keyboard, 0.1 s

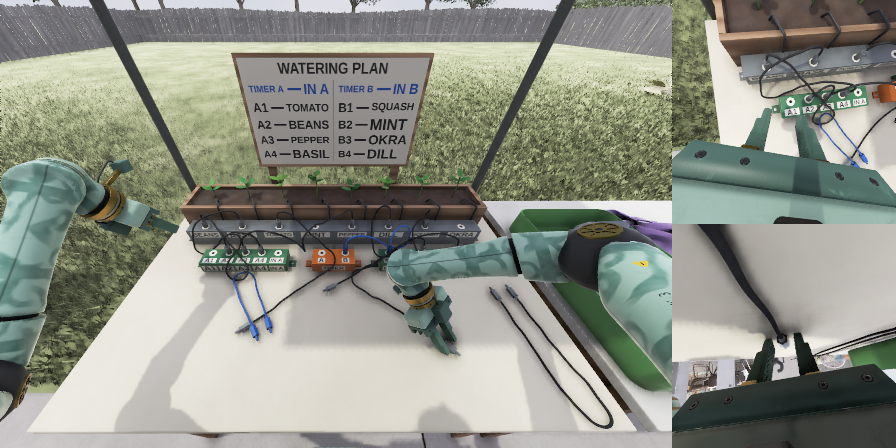R 258 557 194, 51 71 -49, 69 -1 72, 28. L -419 379 400, 16 87 46, 94 1 -34, 34. Base. Head 0 43. Camera 575, 0 68 73, 100 0 0

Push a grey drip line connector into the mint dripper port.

-
